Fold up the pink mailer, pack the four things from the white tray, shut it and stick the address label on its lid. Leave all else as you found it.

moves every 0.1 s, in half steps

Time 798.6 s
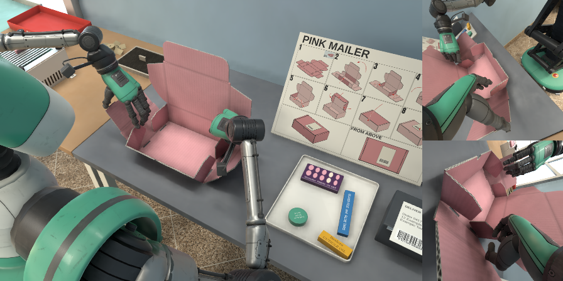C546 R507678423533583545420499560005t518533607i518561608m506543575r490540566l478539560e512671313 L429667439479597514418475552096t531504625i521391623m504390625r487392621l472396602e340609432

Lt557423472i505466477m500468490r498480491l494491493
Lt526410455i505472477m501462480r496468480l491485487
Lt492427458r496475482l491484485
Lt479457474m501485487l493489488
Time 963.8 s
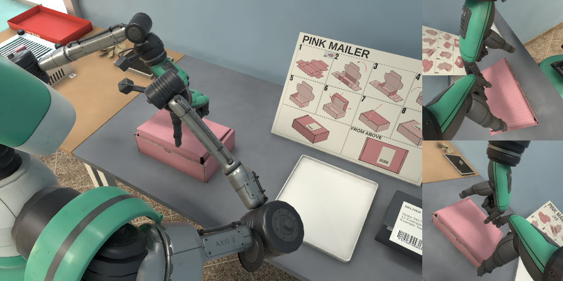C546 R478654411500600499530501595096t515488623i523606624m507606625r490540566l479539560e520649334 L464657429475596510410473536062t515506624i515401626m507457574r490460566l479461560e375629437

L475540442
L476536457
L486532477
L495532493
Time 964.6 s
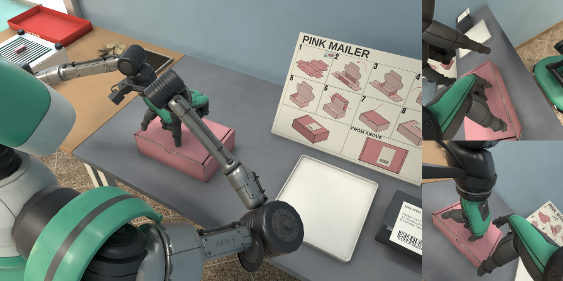C546 R478653411500600500530501595096t515488623i523606624m507606625r490540566l479539560e520649334 L459671419476597509410474536062t515506624i515402626m507457574r490460566l479461560e369637436

L500526500i500499499
L498528502i500497498
L495534503i501495497
L497538504501498506500i501493497
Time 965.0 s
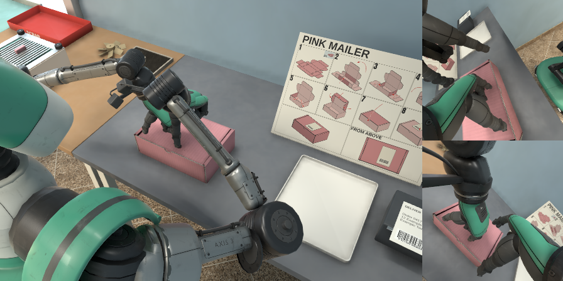C546 R477653411500600500530500595096t515488623i523606624m507606625r490540566l479539560e520649334 L459673419479597509410477536060t515506624i514405627m507457574r490460566l479461560e367638436

L497538504i501491496
Li501491497
Li501490498
hold
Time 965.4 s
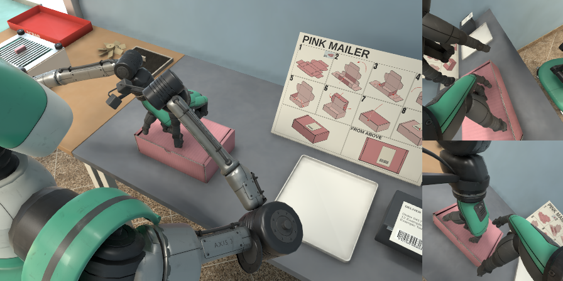C546 R477653411500600500530500595096t515488623i523606624m507606625r490540566l479539560e520649334 L460673419482598507409480536061t515506624i515403624m507457574r490460566l479461560e366639435

hold
Li501489498
L498536502
hold
Li500488498
hold
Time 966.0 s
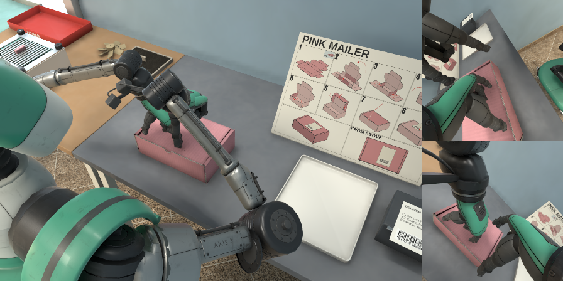C546 R477653411500600500530500595096t515488623i523606624m507606625r490540566l479539560e520649334 L459673419482598507409481536061t515506624i515403625m507457574r490460566l479461560e366639435

Li500487497
L500532502i501488497
L500524500
L502516498
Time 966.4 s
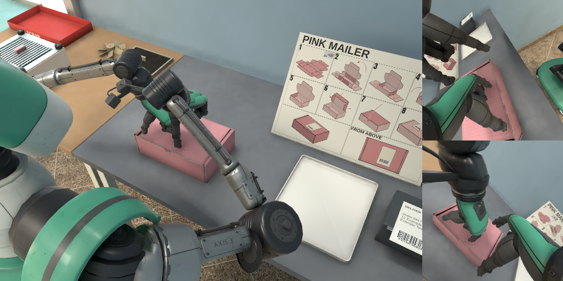C546 R477653411500600500530500595096t515488623i523606624m507606625r490540566l479539560e520649334 L459673419481598507409480536062t515506624i515402626m507457574r490460566l479461560e366639435

L503510496i501489496
L502506498
L502500498e514486503
L500496498i500496499
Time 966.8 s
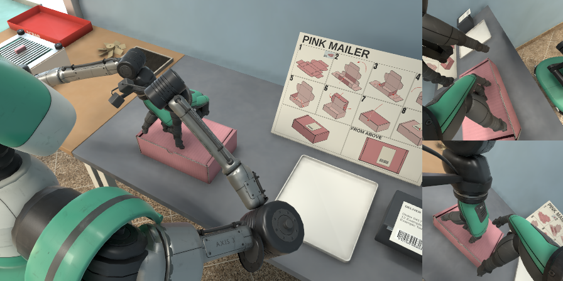C546 R478653411500600500531501595096t515488623i523606624m507606625r490540566l479539560e520649334 L459672419477597508410476536065t515506624i516396624m507457574r490460566l479461560e368638436

L500492500i500497499
L500486500i500498499
L500480500i500502500
L500468500i500506502
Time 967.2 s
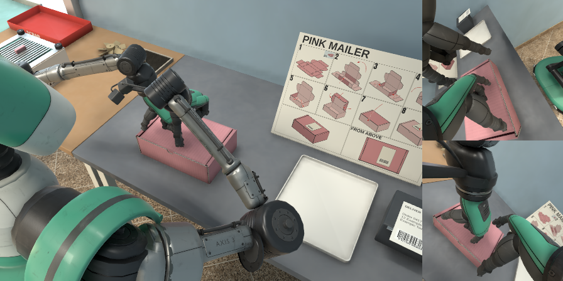C546 R478653411500600500530501595096t515488623i523606624m507606625r490540566l479539560e520649334 L459669419476597509410474536065t515506624i516395624m507457574r490460566l479461560e369636436

L500454500i500506502
L500458500
L500478500500502500500i499503501
hold
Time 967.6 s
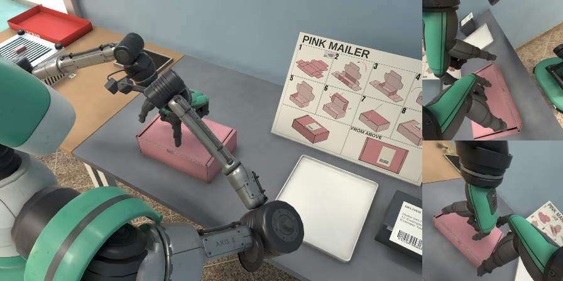C546 R478653411500600500530501595096t515488623i523606624m507606625r490540566l479539560e520649334 L459663419476597509410474536063t515506624i515400625m507457574r490460566l479461560e370633437

hold
hold
B498496500
B494487500
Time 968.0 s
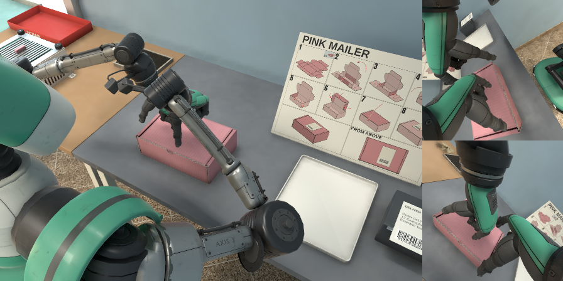C546 R478654411500600499530501595096t515488623i523606624m507606625r490540566l479539560e521649334 L459663419476597509410474536062t515506624i515401626m507457574r490460566l479461560e371633436

B489474500
B486465500
B484462500
B486467500
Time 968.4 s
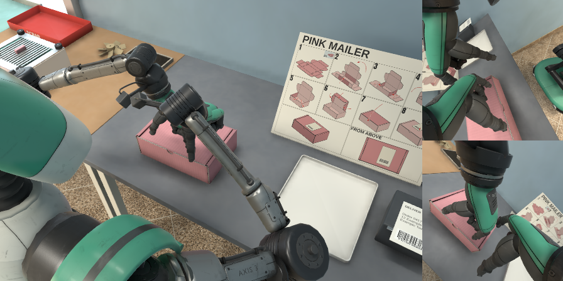C546 R488653397499600500531500595096t515488623i523606624m507606625r490540566l479539560e528649323 L469663405476597509411474536062t515506624i515401626m507457574r490460566l479461560e378633425

B490477500
B496490500
hold
hold
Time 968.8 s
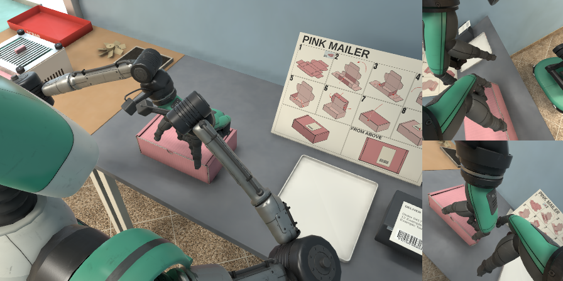C546 R490653394500600500530501595096t515488623i523606624m507606625r490540566l479539560e532649317 L471663402476597509410474536062t515506624i515401626m507457574r490460566l479461560e382633419

hold
hold
hold
hold
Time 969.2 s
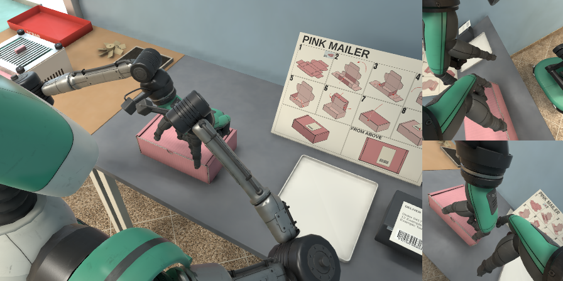C546 R490653394500600500531500595096t515488623i523606624m507606625r490540566l479539560e532649317 L471663402476597509410474536062t515506624i515401626m507457574r490460566l479461560e382633420

hold
hold
hold
hold
R547498497509504496500t500505501i500491501m500494500
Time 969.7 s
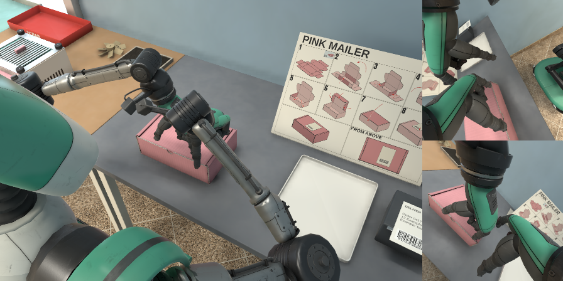C546 R490653394500600500530501595096t515488623i523606624m507606625r490540566l479539560e532649317 L471663402476597509410474536062t515506624i515401626m507457574r490460566l479461560e382633420

R595498494520510492500t500511501i500485501m500489500
R618498490525512488500t500511501i500485501m500488500
R618498488525512488500t500512500i500488500m500488500
R615498484525510488500t500512500i500488500m500488500
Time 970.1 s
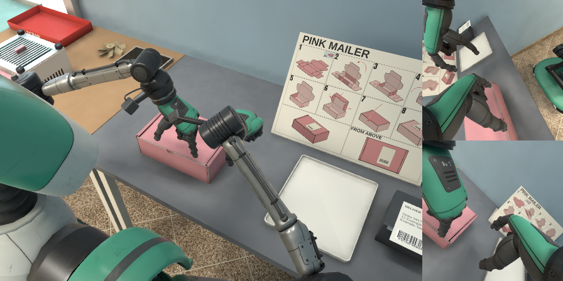C546 R509653394506599512536486592080t515498624i523591625m507595625r490540566l479539560e538649298 L471663402476597509410474536062t515506624i515401626m507457574r490460566l479461560e382633420

R614500479527512489500t500513500i500488500m500488500 L497498504
R613502473527512487500t500513500i500489500m500488500 L495492524
R613504465527512485500t500512500i500495500m500489500e501444378 L495484548
R611506454527512485500t500503500i500496500m500495500e494416373 L494480560
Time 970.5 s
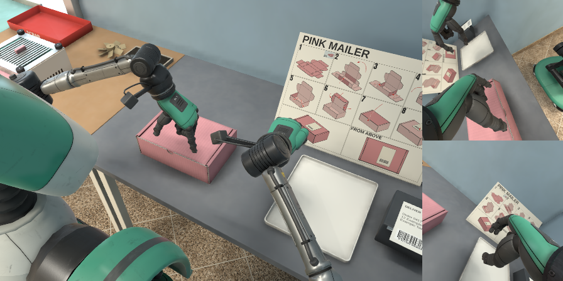C546 R537653388518593532542463583047t515515624i523576625m507579625r490540566l479539560e540642273 L470661407476597509410474536062t515506624i515401626m507457574r490460566l479461560e381632420

R604508447528512483500t500502500m500495500e488378384 L492480562500498500500
R593510441528510483500t500499500i500499500m500499500e480340406 L491482557
R582512436526508483500t500506499i500497499m500496499r500500499l500500499e470344433 L491484557
R577514427524508482500t500503500i500499500m500499500r499500500l501500500 L495482558
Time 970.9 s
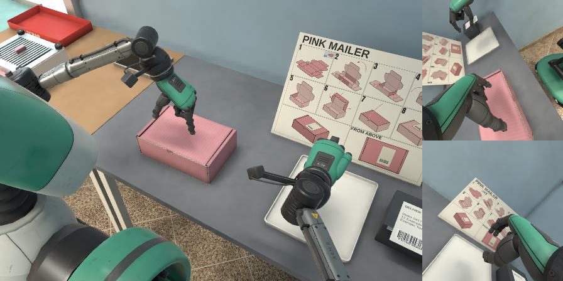C546 R557655377532582547542443571042t515517624i523574625m506575625r490540566l478539560e536613253 L469657419476597509410474536062t515506624i515401626m507457574r490460566l479461560e381630420

R577518419524510482500t500505500i500497500m500497500l500500499 L497484558
R576520413526510483500t500499500i500501500m500501500r500500501l500500501 L503486558502498500500
R573522408526508481500t500499500i500501500m500501500 L511488559
R566524403525508478500 L519490559
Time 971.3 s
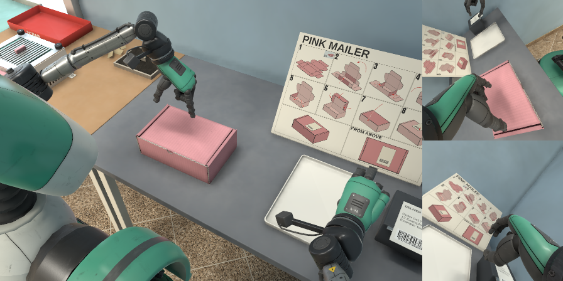C546 R573658360546567558537426556039t515520624i523573625m506574625r490540566l478539560e529603245 L470655432475597509410474535062t515506624i515401626m507457574r490460566l479461560e384627420

R560526402525508478500l501500500 L523494558
R556526401524508480500 L528498554
R554528400522506480500 L532498553
R538544408518504483500 L523500537
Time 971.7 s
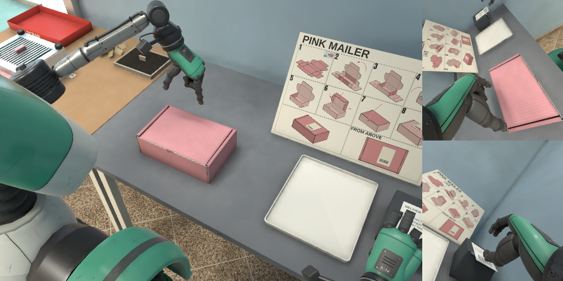C546 R585662342557551565529414543040t515519624i523574625m507574625r490540566l479539560e527603243 L474654442475596509410474535062t515506624i515401626m507457574r490460566l479461560e394624419

R515568421512504488500 L511500516
R499560451
R498528481502502498500 L498498500500500498500
hold
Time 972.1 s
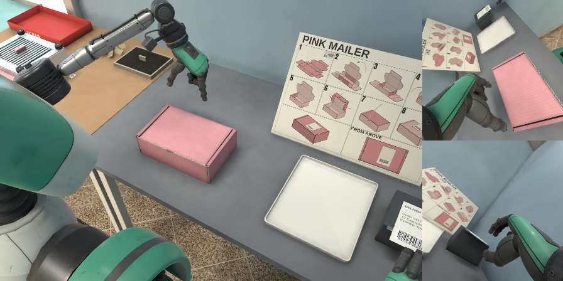C546 R588673328561542567523409535040t515519624i523574625m507574625r490540566l479539560e530608245 L477654446475596509410474534062t515506624i515401626m507457574r490460566l479461560e396624419

R500500502500500500500
hold
hold
R506500509
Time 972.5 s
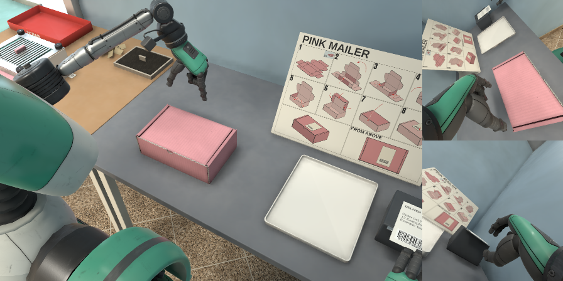C546 R588674328561542567523409535040t515519624i523574625m507574625r490540566l479539560e530608245 L477654446476597509410474534062t515506624i515401626m507457574r490460566l479461560e395624419

R516502523
R522504535
R523504537
R524502535
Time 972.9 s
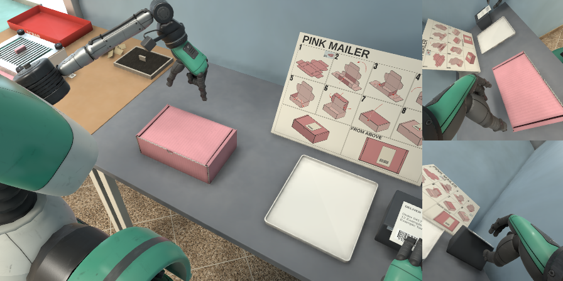C546 R593674335561542567523409535040t515519624i523574625m507574625r490540566l479539560e532612247 L477654446476597509410474534062t515506624i515401626m507457574r490460566l479461560e395624419

R524500535
R515498525
R506498511
hold
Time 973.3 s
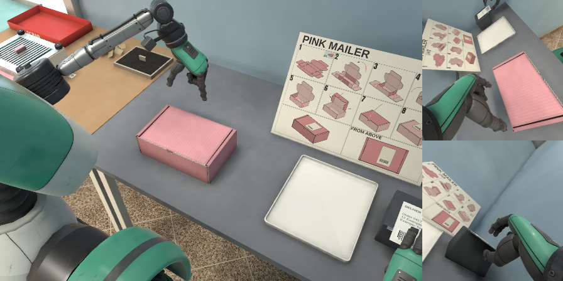C546 R596674339561542567523409535040t515519624i523574625m507574625r490540566l479539560e533616249 L477654446476597509410474534062t515506624i515401626m507457574r490460566l479461560e395624419

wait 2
Rt500501500i500499500m500499500
Rt500505500i500496500m500495500
hold
Ri500496500m500495500
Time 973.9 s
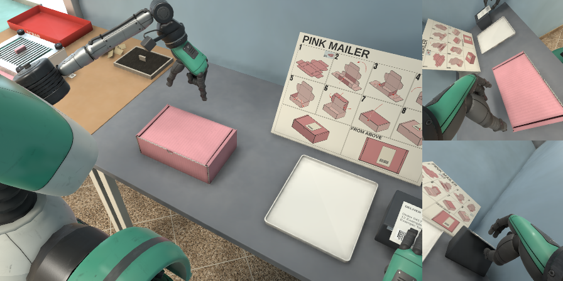C546 R596674339561542567523409535032t515523624i523570625m506570625r490540566l479539560e533616249 L477654446476597509410474534062t515506624i515401626m507457574r490460566l479461560e395624419

Rt500503500i500496500m500495500
Rt500503500i500496500m500495500
Rt500503500i500496500m500495500
Rt500503500i500496500m500495500
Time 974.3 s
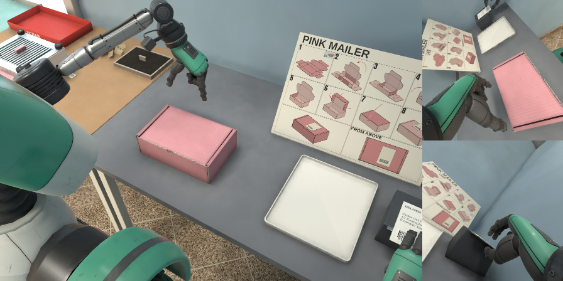C546 R596674339561542567523409535024t515526624i523566625m506564625r490540566l479539560e533616249 L477654446476597509410474534062t515506624i515401626m507457574r490460566l479461560e395624419

Rt500504500i500496500m500495500
Ri500496500m500495500
Rt500504500i500495500m500495500
Rt500504500i500495500m500495500
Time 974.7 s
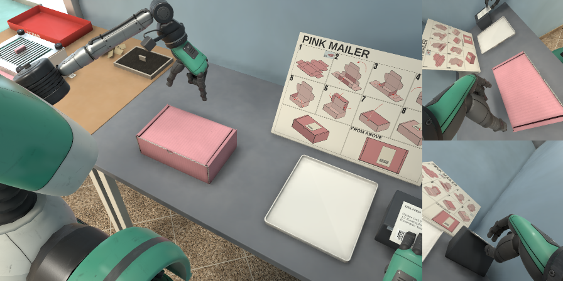C546 R596674339561542567523409535014t516530624i523561625m506558625r490540566l479539560e533616249 L477654446476597509410474534062t515506624i515401626m507457574r490460566l479461560e395624419

Ri500495500m500495500
Rt499504500i500495500m500495500
Rt499504500i500495500m500495500
Rt500504500i500495500m500496500
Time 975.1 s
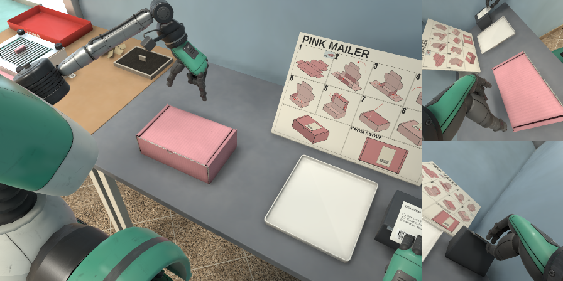C546 R596674339561542567523409535003t515535624i524555626m506552625r490540566l479539560e533616249 L477654446476597509410474534062t515506624i515401626m507457574r490460566l479461560e395624419

Rt500504500i500495500
Rt500504500
Rt500505500
Rt500504500
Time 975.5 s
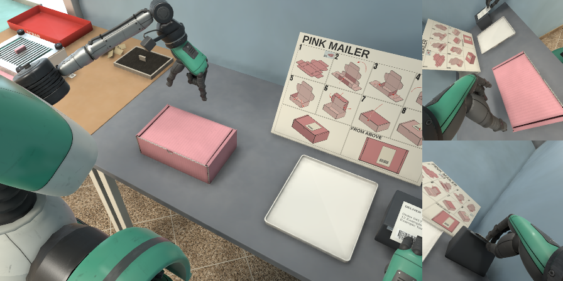C546 R596674339561542567523409535000t515537625i524552626m507552626r490540566l479539560e533616249 L477654446476597509410474534062t515506624i515401626m507457574r490460566l479461560e395624419

Rt501505498i499496498m499496498r500500499l500500499
Rt501510496i498493497m499494497r500500497l500500497
Rt502515494i498491496m499492495
Ri498492497m500493496r500500497
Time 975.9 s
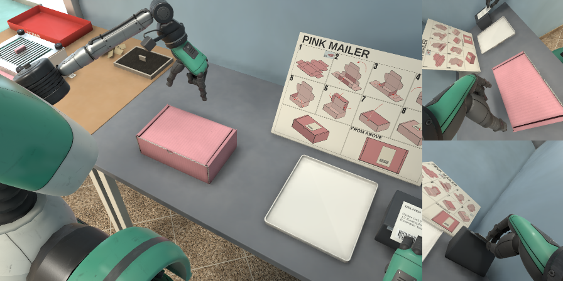C546 R596674339561542567523409535000t515538624i524551625m506551625r490540564l479539558e533616249 L477654446476597509410474534062t515506624i515401626m507457574r490460566l479461560e395624419

Rr500500497l501500497
hold
Rt501513495r500500497
Rr500500497l500500498
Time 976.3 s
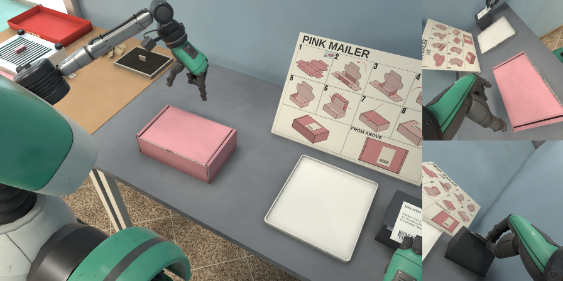C546 R596674339561542567523409535000t515539624i524551625m507550625r491540561l479539555e533616249 L477654446476597509410474534062t515506624i515401626m507457574r490460566l479461560e395624419

Rl500500498
Rr500501497l500500498
hold
R500494500l500501499
R500488500
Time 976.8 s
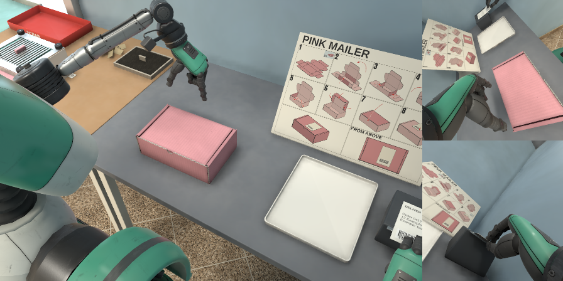C546 R596674339561542567523409535000t515539624i524551625m507550625r491541557l479540552e533616249 L477654446476597509410474534062t515506624i515401626m507457574r490460566l479461560e395624419

R500476500r499501499l500501499
R498466500
R500454500
R502448502r500501499l500501499
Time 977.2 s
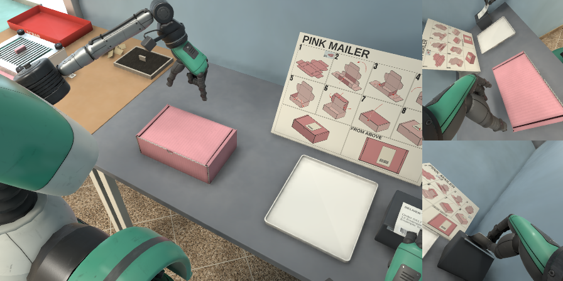C546 R596668339561542567523409535000t515539624i524550625m507550625r490542557l479541552e532612247 L477654446476597509410474534062t515506624i515401626m507457574r490460566l479461560e395624419

R504436509
R505424515
R481432533
R448452557502498498500
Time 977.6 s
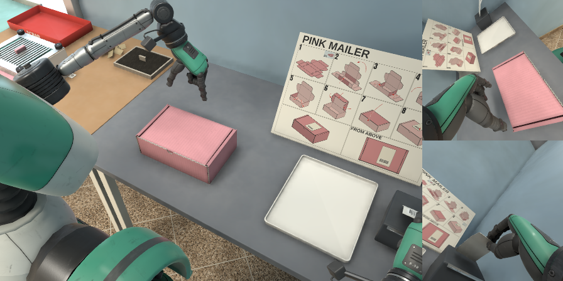C546 R595654343561542567524409535000t515539624i524550625m507550625r490542556l478542551e528605244 L477654446476597509410474534062t515506624i515401626m507457574r490460566l479461560e395624419

R424474575503498496500
R415492581503498496500
R411498580503498496500
R409500578503498496500
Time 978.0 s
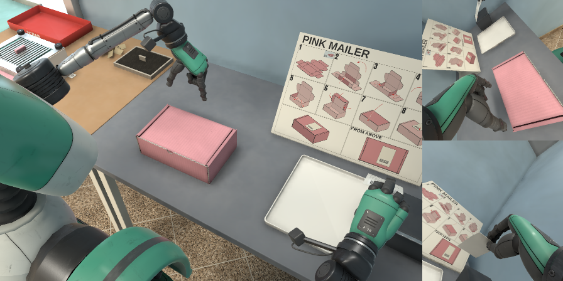C546 R578651359561540568521408534000t515539624i524550625m507550625r490542556l478542551e531611247 L477654446476597509410474534062t515506624i515401626m507457574r490460566l479461560e395624419

R407500578503496496500
R408500576505496497500
R406500575505498497500
R404502573503498496500
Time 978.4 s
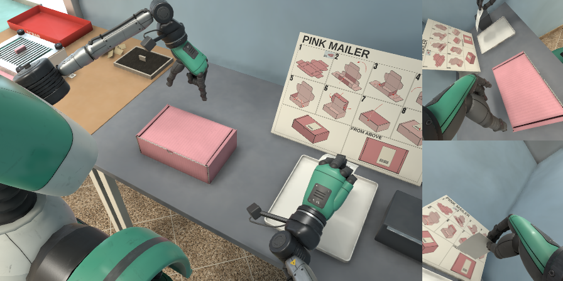C546 R559651375561536570519407532000t515539624i524550625m507550625r490542556l478542551e537624256 L477654446476597509410474534062t515506624i515401626m507457574r490460566l479461560e395624419

R403500571503496496500
R403500569503496496500e512576574
R400500566503498496500
R398500564503498496500
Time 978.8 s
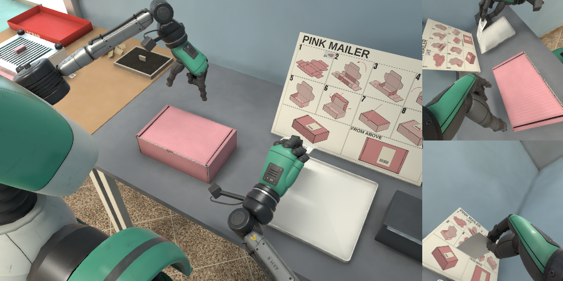C546 R538651390561534572516406531000t515539624i524550625m507550625r490542556l478542551e540641271 L477654446476597509410474534062t515506624i515401626m507457574r490460566l479461560e395624419

R396502561503496496500
R397500559503496496500e478570593
R395500557503498496500e469564596
R394500555503498496500e459560596
